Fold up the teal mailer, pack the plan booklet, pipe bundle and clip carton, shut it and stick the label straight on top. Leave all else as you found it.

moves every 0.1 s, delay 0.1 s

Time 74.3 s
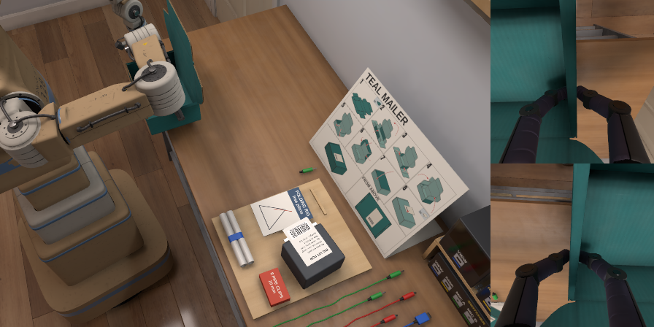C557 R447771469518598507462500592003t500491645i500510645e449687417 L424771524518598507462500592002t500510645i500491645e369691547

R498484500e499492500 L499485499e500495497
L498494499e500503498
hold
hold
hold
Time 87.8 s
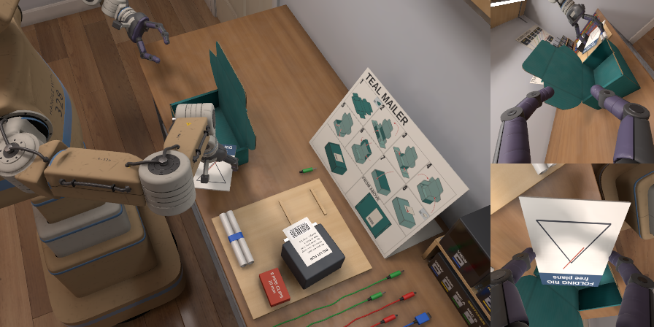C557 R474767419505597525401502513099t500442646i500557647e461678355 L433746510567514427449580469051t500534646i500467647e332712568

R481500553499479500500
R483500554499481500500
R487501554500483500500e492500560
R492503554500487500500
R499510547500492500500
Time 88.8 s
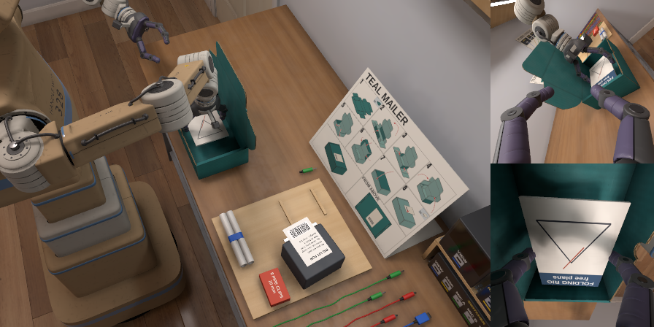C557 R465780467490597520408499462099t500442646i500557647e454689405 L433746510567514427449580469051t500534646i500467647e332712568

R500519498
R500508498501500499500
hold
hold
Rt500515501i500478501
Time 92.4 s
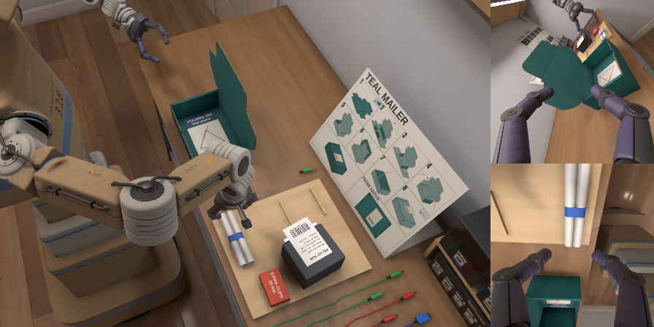C557 R487767381493598517407500463056t500463646i500536647e454676336 L433746510566514427449580469051t500534646i500467647e332712568

R503499487e500504500
Re502502503
hold
hold
hold
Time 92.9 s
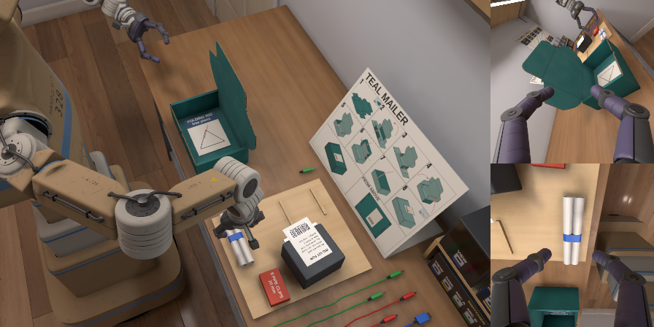C557 R490768372493598516407500464057t500463646i500536647e452678333 L433746510566514427449580469051t500534646i500467647e332712568

hold
R498517503
R496535506
R496541506
R497535506
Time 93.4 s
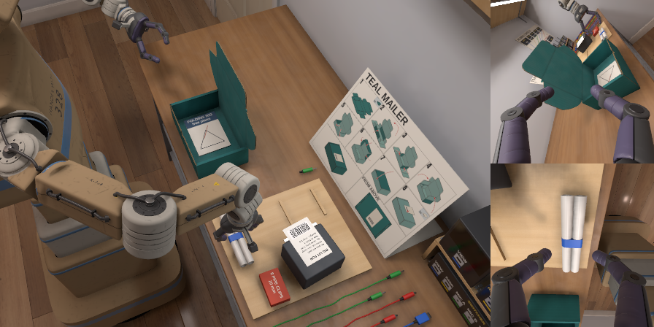C557 R490778373493598516407499464057t500463646i500536647e454682334 L433746510567514427449580469051t500534646i500467647e332712568

R496530505
R496523504
R498512501
R499503500
hold
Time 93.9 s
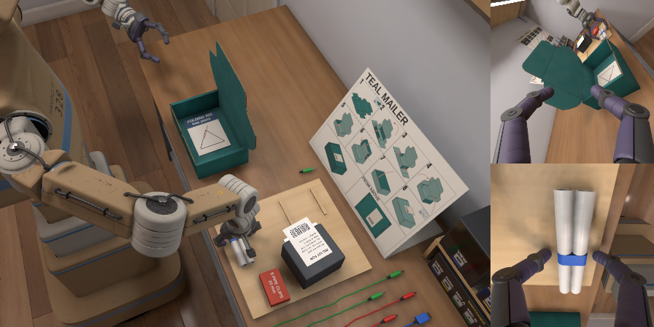C557 R489790375493598516407500464057t500463646i500536646e456689338 L433746510567514427449580469051t500534646i500467647e332712568

hold
Rt500512500i500488500
hold
Rt500511500
Rt500502500i500488500
Rt500512496i500480495
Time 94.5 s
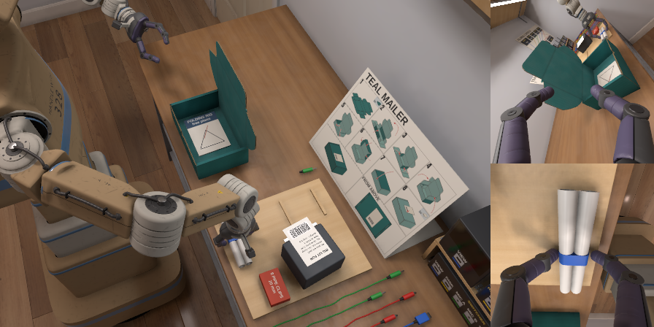C557 R488790375493598516407499464043t500474646i500534647e456689338 L433746510567514427449580469051t500534646i500467647e332712568

Rt500524490i500462485
Rt500533484i500452474
Rt500530486i500456478
Rt500531485i500455477
Rt500530486i500456478
Rt500529486
Rt500528487i500457479
hold
R500488498i500458480
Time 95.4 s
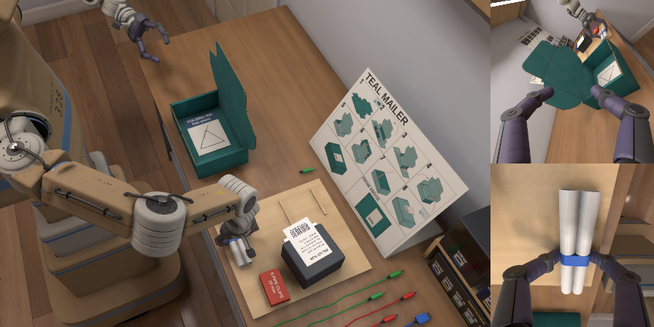C557 R489790375493598516407500464033t500479645i500528646e456690338 L433746510567514427449580469051t500534646i500467647e332712568

R501469495
R501454495t500522491i500465486e495473492
R500448498t500516495i500474492e495472494
R496458512t500519493i500470489
R490475533t500522491i500466486
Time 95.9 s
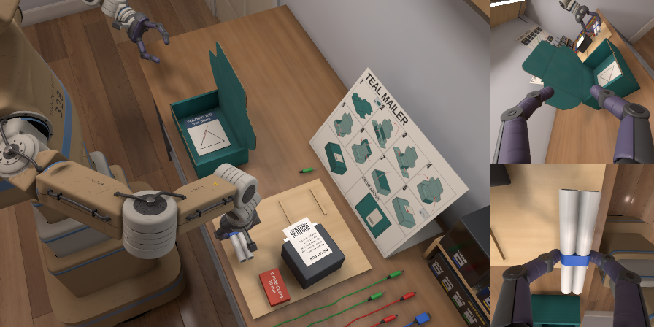C557 R490774374494598517407501464033t500478645i500528646e453681334 L433746510567514427449580469051t500534646i500467647e332713568

R486489548499499501500t500525489i500463484
R485495554t500520492i500470489
R483497554t500513496i500479494
R481497553t500511496i500482495
R479498551t500514495i500477493
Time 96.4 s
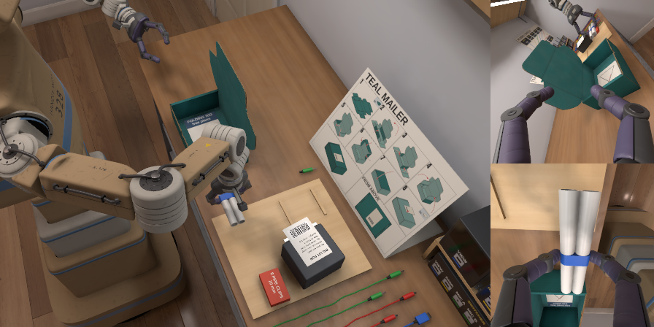C557 R483767398494599515407500463034t500478645i500528646e458678346 L433746510567514427449580469051t500534646i500467647e332713568

R476498552t500514495i500479494e509499537
R475499550501499500500t500512496i500482495e507500538
R475499550e505500541
R477500550
R478500550
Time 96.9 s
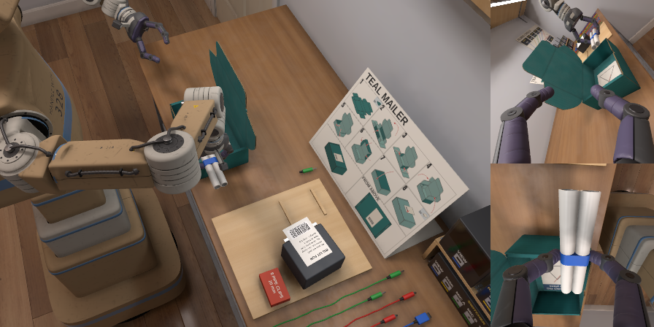C557 R471767425494599516407500462034t500478645i500528646e462678365 L433746510567514427449580469051t500534646i500467647e332712568

R481501552
R486502552
R493509549t500514495i500479494
R501519541t500516494i500475492
R506529526t500519493i500471490
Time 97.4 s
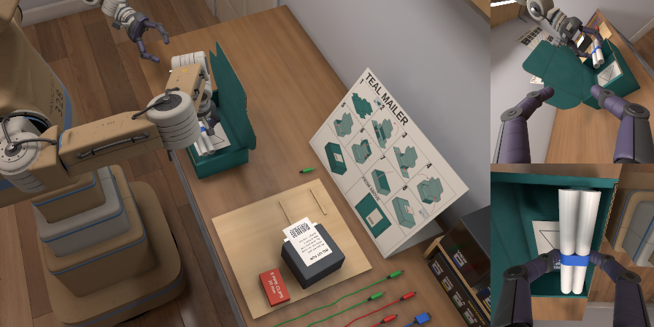C557 R463770453493599515407499462034t500478645i500528646e460681392 L433746510567514427449580469051t500534646i500467647e332712568

R506537511t500522491i500468487
R503537501t500524489i500464485
R501532497t500526488i500462483
R501519497t500525489
R500507498i500462484
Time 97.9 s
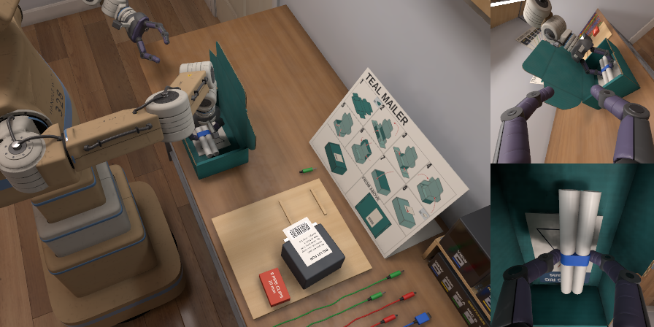C557 R465787460493599516407499462033t500478645i500528646e455693402 L433746510567514427449580469051t500534646i500467647e332712568

Rt500522490i500466486
Rt500516494i500474492
Rt500510497i500483496
Rt500511497
Ri500482495
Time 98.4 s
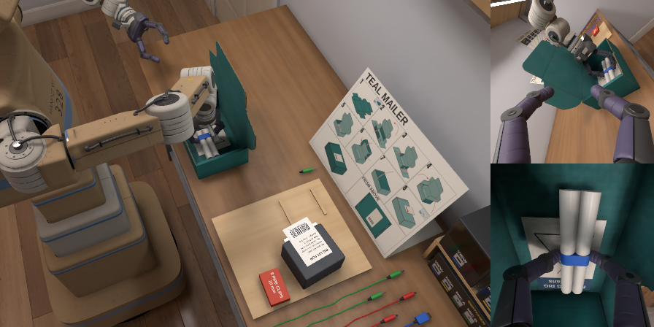C557 R465790460493598516407500462034t500478645i500528646e455695402 L433746510567514427449580469051t500534646i500467647e332712568

R500499497
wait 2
Rt500511496i500483495
hold
Rt500508497i500488497
Rt500503499i500496499
Rt500499500i500501500
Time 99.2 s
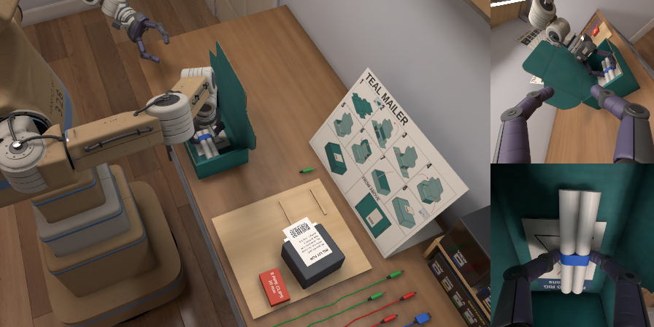C557 R466790460493598516407500462034t500478645i500529646e455695402 L433746510567514427449580469051t500534646i500467647e332712568

Rt500497500i500503500
Rt500495500i500504500
hold
Rt500495500i500501500
Rt500496500i500499500
hold
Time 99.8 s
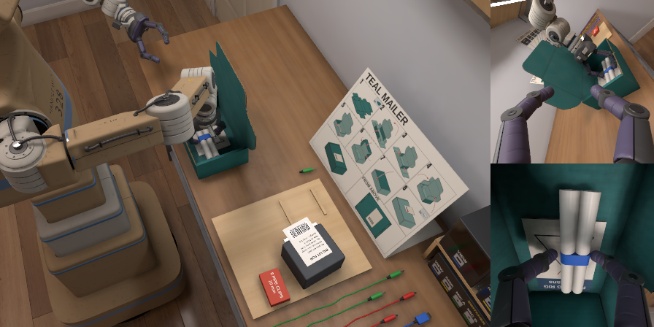C557 R466790460493598516407500462045t500471646i500533647e455695402 L433746510567514427449580469051t500534646i500467647e332712568

hold
R499475499t500493500i500506500
R499453497500501500500t500481500i500518500
R500448486501506500500t500473500i500526500e510465479
R501456473501512500500t500479500
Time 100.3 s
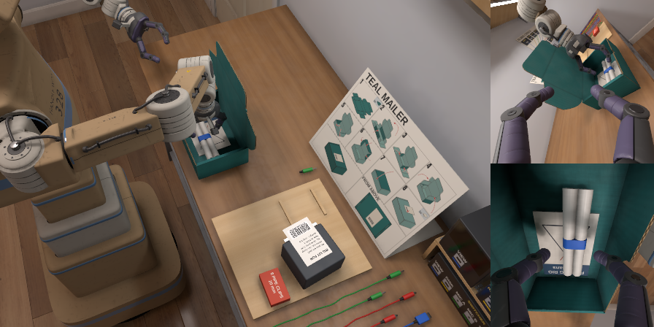C557 R466780460494598516407500463060t500461646i500538647e457689400 L433746510566514427449580469051t500534646i500467647e332712568

R503468456502521499500
R504483442502527500500
R509490435502530500500
R514493435502530500500
R518496437502529499500
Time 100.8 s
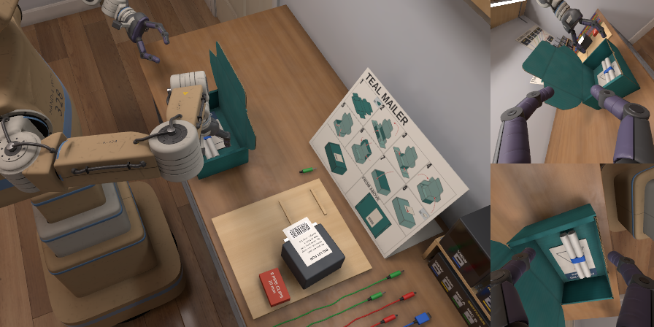C557 R469766433504598521400503506101t500440646i500558647e463681371 L433746510566514427449580469051t500534646i500467647e332712568

R521498439502527499500e490501443
R522499440502524500500e486501447
R523499440502522500500e482503450
R523500440501521499500e480504455
R522501440501520499500e478504460
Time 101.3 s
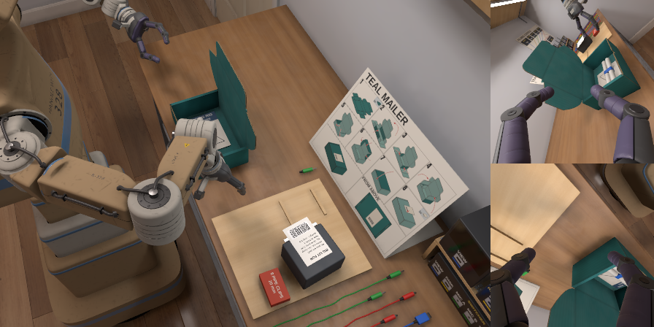C557 R481766401515597521413503550102t500440646i500558647e456682340 L433746510566514427449580469051t500534646i500467647e332712567

R522500440501519499500
R522501440501519499500
R522502440501519499500
R523501440501519499500
R523500441501519499500
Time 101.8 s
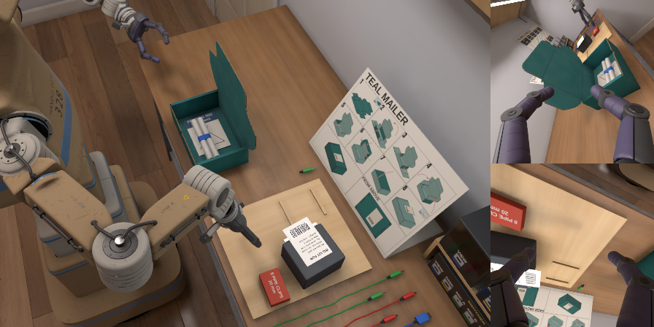C557 R492767372522596517434502575102t500440646i500558647e444685321 L433746510567514427449580469051t500534646i500467647e332712568

R522500442501520499500
R522500442501520498500
R521500446501518498500
R513500466500511499500
R504499488
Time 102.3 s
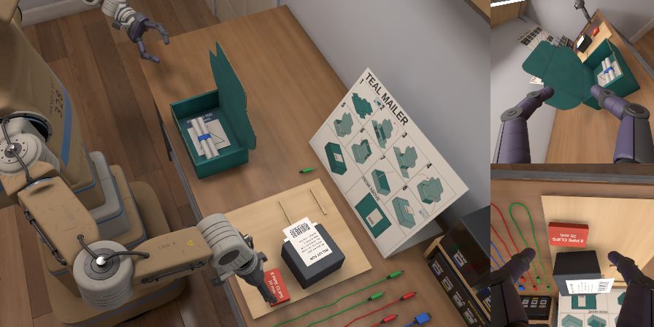C557 R505767341528595512464500593102t500440646i500558647e437687314 L433746510567514427449580469051t500534646i500467647e332712568

hold
hold
hold
hold
R499498502
R499498503
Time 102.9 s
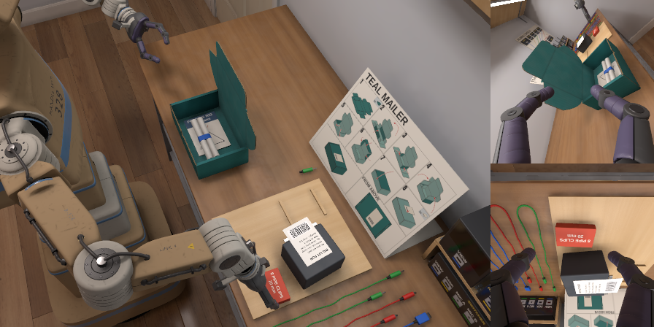C557 R506768338529595510467500594102t500440646i500558647e437687314 L433746510567514427449580469051t500534646i500467647e332712568

hold
R498498501
hold
hold
R504517503
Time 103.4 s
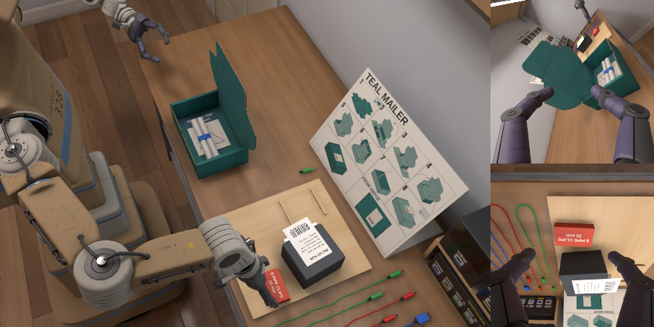C557 R506768339529595510466500594102t500440646i500558647e437687314 L433746510567514427449580469051t500534646i500467647e332712568

R509534506
R510539506e516510516
R509535504e515510516
R508529503e512511515
R506524502e511510514
